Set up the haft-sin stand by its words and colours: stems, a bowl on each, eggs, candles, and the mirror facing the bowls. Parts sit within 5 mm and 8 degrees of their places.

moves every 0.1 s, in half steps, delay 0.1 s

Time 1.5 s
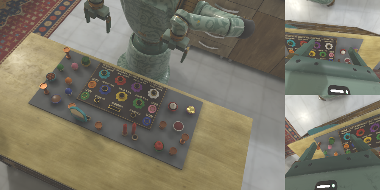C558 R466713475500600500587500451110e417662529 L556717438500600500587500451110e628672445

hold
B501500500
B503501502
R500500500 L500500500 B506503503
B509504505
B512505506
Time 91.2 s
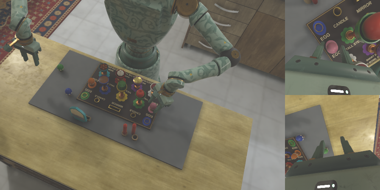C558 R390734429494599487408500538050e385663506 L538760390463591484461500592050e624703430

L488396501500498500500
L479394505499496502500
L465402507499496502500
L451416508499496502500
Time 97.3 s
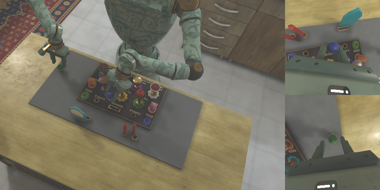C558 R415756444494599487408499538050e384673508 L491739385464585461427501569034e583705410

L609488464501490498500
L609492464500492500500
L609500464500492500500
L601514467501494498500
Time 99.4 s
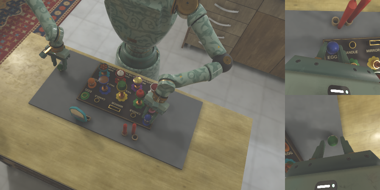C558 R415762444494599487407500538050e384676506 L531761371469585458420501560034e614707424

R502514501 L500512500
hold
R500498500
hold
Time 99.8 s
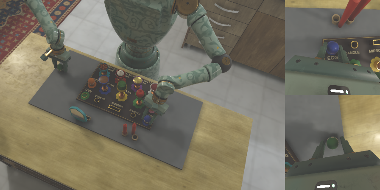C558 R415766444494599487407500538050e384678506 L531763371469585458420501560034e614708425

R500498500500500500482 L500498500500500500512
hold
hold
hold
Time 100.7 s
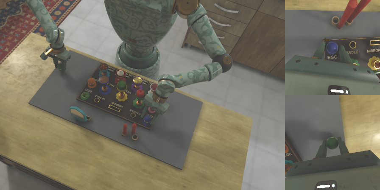C558 R416762442494599486407500538034e384677505 L531760371469585458420501560046e614707424

R560478437e531486424 L480442483508510493500
R567482429e544490412 L472444476512514490500
R569484428e548494417 L467452472514516490500
R571484429e552498421 L467456472513516489500
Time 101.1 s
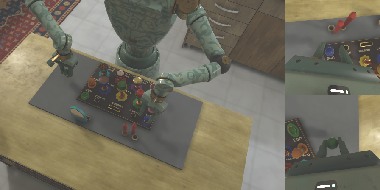C558 R428758429494599487407499538034e390675491 L526748367471590466425501567046e609703419

R569486428 L469462473513516489500
R569486428 L467460472513516489500
R568486430 L467460469510514489500
R560490437 L467466472507512490500
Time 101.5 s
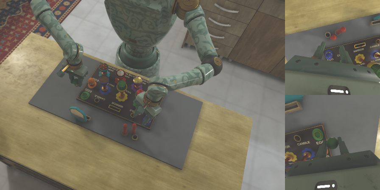C558 R445755412494599487407500538034e405675471 L519739360476595479435500576046e593697410

R545500453 L474482477506508492500
R527512474 L483498485503506495500
R513514489 L492506494
R504508497 L496504498
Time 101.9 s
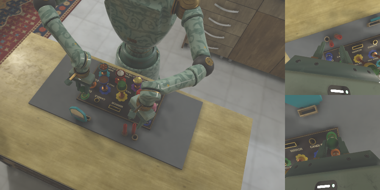C558 R451756404495599487407500538034e412677465 L514737356479596483439500579046e585695408

L500502500
hold
hold
hold
R500506500 L500510500500500500487
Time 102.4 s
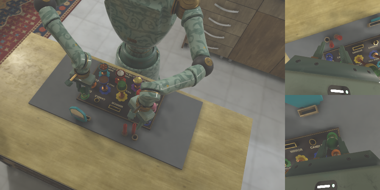C558 R451757404495599487407500537034e412677465 L514738356479596483438501579046e585695408

R500512500501500498500 L500524500
R501516503 L501540503500498500500
R501516503 L501546503
R501516503 L501548503
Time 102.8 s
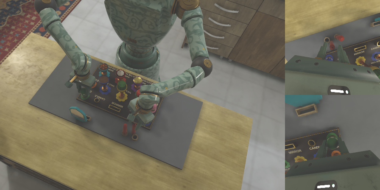C558 R451759404495599487407500538034e413679465 L514744356479596483438501578033e585698408

R500516500 L500546500
R500510500 L500536500
L500524500
hold
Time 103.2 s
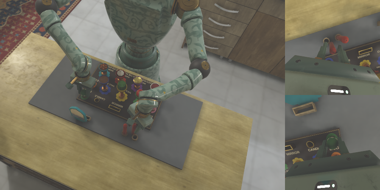C558 R451762404495599487407501537034e413681465 L514753356479596483438501578033e584703409

hold
hold
R499500502500500500526 L502498501500500500476
hold
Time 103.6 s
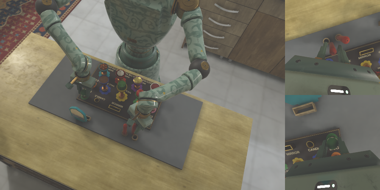C558 R451762404495599487407501537034e413681465 L514753356479596483438501578032e584703410

hold
L499500502
R500486500 L499492502
R499462502 L499480502
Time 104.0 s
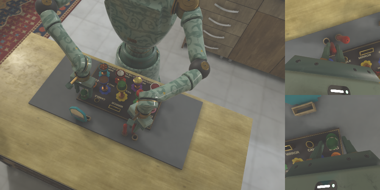C558 R451761404495599487407500537060e413681465 L514753356479596483438501578017e584703410

R495434509499500502500 L499464506
R490410524496500503500 L501452516500498500500
R482400543495500502500 L499450536500490500500
R474404559492500503500 L498456560500480500500
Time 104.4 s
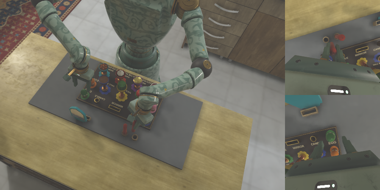C558 R449744409494599485407500537060e407670470 L514744359479596482435501576017e586699409

R468414569494500503500 L498468573500474500500
R465418576493502505500e450440575 L497474575502472501500
R464422578491500504500e453446582 L497486562503476499500
R463422580492500503500 L499502545501484498500
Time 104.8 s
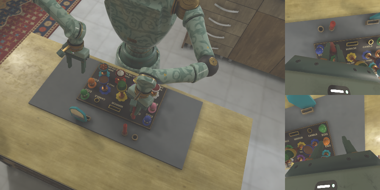C558 R442727424491597478407500538060e397658485 L514739373483596478422501563017e592696409

R463422580494500503500 L498510526501492498500
R464426578495500504500 L499510511
R468442569496500503500 L501506503
R477468553497500501500
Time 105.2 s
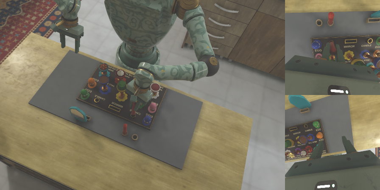C558 R435712440489596473407500537060e389652505 L514741377485596478420501560017e592696410

R485490533
hold
R498500504
hold
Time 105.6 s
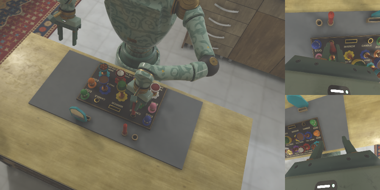C558 R433711444489595472407500537060e387653510 L514741377485596478420501560017e592696410

R501498503
L499502502
L499510502
L500514500497500501500
L500516500
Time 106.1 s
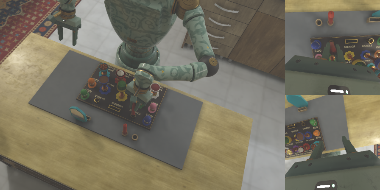C558 R433711444489596472407500537060e388653510 L514743377484596478420501560017e592697410

L500518500
L501526503
L501526503
L499522502
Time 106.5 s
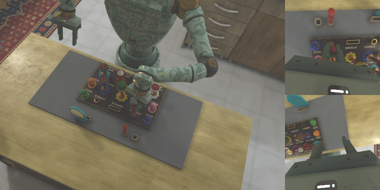C558 R433711445489595472407500537060e388652510 L514747377484596477420502560017e592700411

L500520500
hold
L500510500
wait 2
L500520500
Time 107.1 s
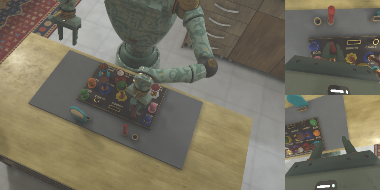C558 R433711445489595472407500537060e388653509 L514749377484596477420501560017e592700411

L500530500
L500526500
L500518500
L500512500
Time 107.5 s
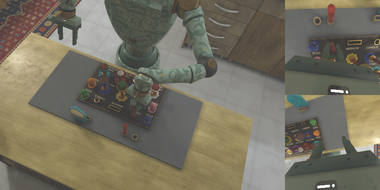C558 R433711445489595472407500537060e388653510 L514750377484596477420502560017e592701411

L500504500
L500502500
hold
hold
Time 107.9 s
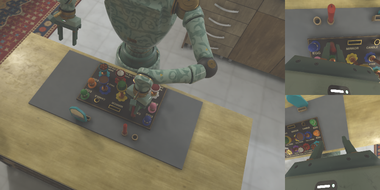C558 R433711444489596472407500537060e388653509 L514750377484596477420501560017e592701411

L500502500500500500517
hold
hold
hold
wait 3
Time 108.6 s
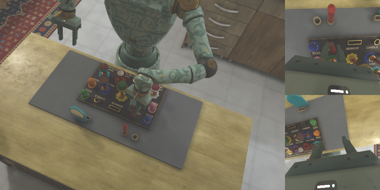C558 R433711444489596472407500537060e388653510 L514751377484596477420501560034e592701411

hold
L499488502
L500466500
L500442500
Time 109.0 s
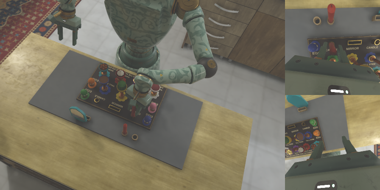C558 R433711444489596472407500537060e388653510 L514749377484596477420501560034e592700410

L500424500
L495428484500496500500
L484454458500488500500
L472478433502480501500
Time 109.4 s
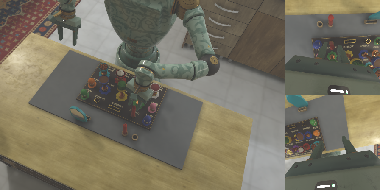C558 R433711444489595472407500537060e388652510 L513736376484596477420501560034e591694409

L467494420502472501500
L469506421500468500500
L475520435498474499500
L484522458498484499500
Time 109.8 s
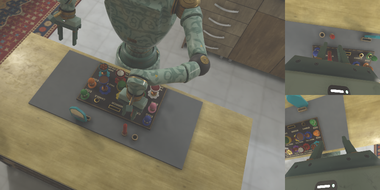C558 R433711444489596472407500537060e388652509 L506734359489596475409501542034e575692406

L492516480
hold
hold
L502500501499498502500
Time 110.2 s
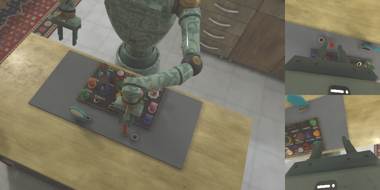C558 R433711444489596472407500537060e388653510 L505737355491596475407501537034e572693406

hold
L502500501500500500500
hold
L499502502
L499512502
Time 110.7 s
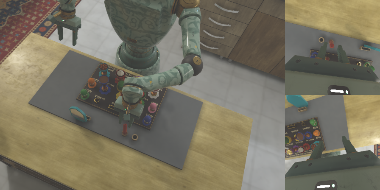C558 R433711444489596472407500537060e388653510 L505737355491596474407501537034e572693406

L501524503
L501538503
L502546501499500502500
L502550501
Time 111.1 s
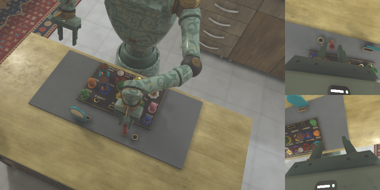C558 R433711444489596472407500537060e388653510 L505743355491596474407501537034e572695406

L502546501
L499536502
L499524502
hold
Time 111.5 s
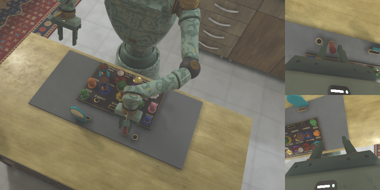C558 R433711444489596472407500537060e388653510 L505752355490596474407500537034e572700408

hold
L500498500
hold
L500498500500500500476
hold
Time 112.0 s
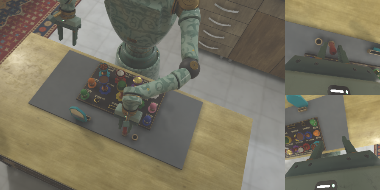C558 R433711444489596472407500537060e388653510 L505753355490596474407500537022e572701408

hold
hold
L501496503
L501482503
L498466504
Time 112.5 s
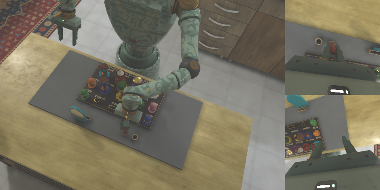C558 R433711444489596472407500537060e388653510 L505753355490596474407500537017e572701408

L488456514
L473456531e492474494
L451464556e480476494
L434476574
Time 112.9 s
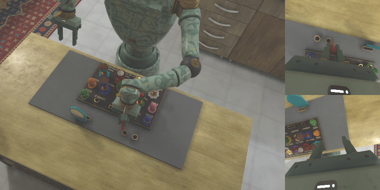C558 R433711444489596472407500537060e388653510 L499744361490596474407500537017e570696407

L426484581
L423486582
L425484583
L424484585
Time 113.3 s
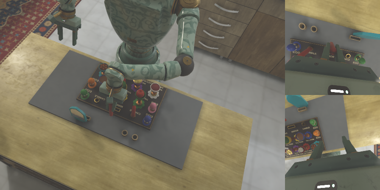C558 R433711444489596473407500537060e388653509 L486741376490596474407501537017e563694407

L425486583
L432490575
L451502556
L468512535
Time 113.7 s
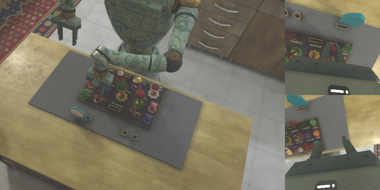C558 R433711444489596473407500537060e388652509 L471739392490596474407501537017e550692409

L485514517
L496508507502502501500
L502502501
hold
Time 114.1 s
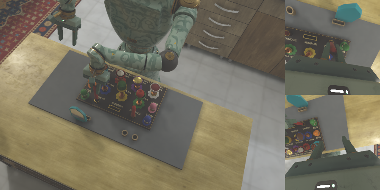C558 R433711444489596472407500537060e388653510 L468741396490596474407500538017e546693410

hold
L501506498
L503514499
L503518499
L501516498
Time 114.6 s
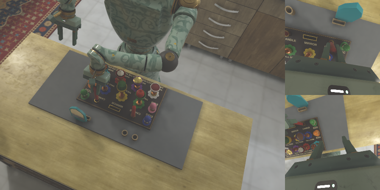C558 R433711444489596472407500537060e388653510 L468743395490596475407500538017e546695410

L500522500
L500528500
L502524501
L502526501
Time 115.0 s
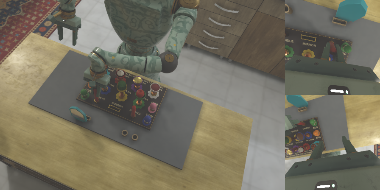C558 R433711445489595472407500537060e388652510 L468747395490596474407500538017e546697411

hold
hold
hold
L503524499
